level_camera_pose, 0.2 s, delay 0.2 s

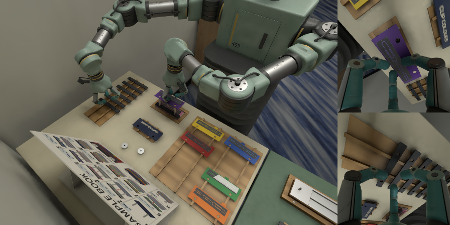R -282 666 628, 7 99 9, 61 -11 78, 31, tips 0 -23 133, 20 12 133, -20 12 133. L 22 631 613, -4 100 -5, -62 -6 -78, 24, tips 0 25 134, 13 -10 131, -14 -11 131. Base. Camera 708, 1 77 64, 100 -1 0
R430666407507599509561489578031t500500500i500500500m500500500 L505658403496600495438494422024t500500500i500500500m500500500 B500500500

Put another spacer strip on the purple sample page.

R429672406507599509561488579030 L506658403495600496438494421009t500494497i498504498m501503499
